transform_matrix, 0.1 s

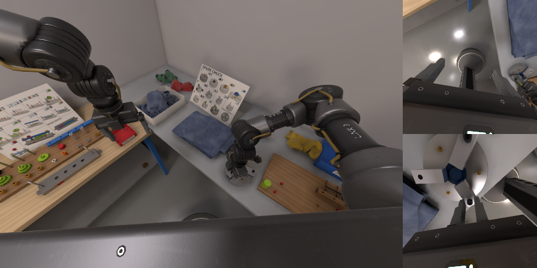R 364 -173 111, 0 0 -100, -98 -21 0, 21. L 431 238 369, 0 0 -100, 22 -97 0, 110. Base. Camera 124 -4 760, 60 -3 -80, -6 -100 0
right matrix: 0.211 -0.977 0.001 0.364 -0.977 -0.211 -0.001 -0.173 0.002 0.000 -1.000 0.111; gripper: 0.021
left matrix: 0.975 0.223 -0.001 0.431 0.223 -0.975 -0.003 0.238 -0.002 0.003 -1.000 0.369; gripper: 0.110
base: 0.000 0.000 0.000

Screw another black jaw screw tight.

right matrix: 0.691 -0.723 0.001 0.364 -0.723 -0.691 -0.001 -0.173 0.001 0.000 -1.000 0.111
left matrix: 0.975 0.223 -0.002 0.431 0.223 -0.975 -0.003 0.238 -0.002 0.003 -1.000 0.369
